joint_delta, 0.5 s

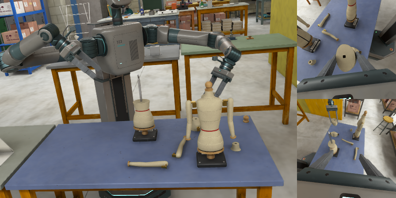R joints 84 96 -58 123 -60 72 -19, 453 -408 430, 43 51 -74, 77 -64 0, 108. L joints 79 39 -85 81 -65 74 -72, 648 141 175, -18 -55 -81, -95 30 0, 76. Torso joints 677. Base. Camera 1615 -989 759, -75 56 -36, 62 77 -10

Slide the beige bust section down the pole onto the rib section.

L599423523594551556604489 B500500500
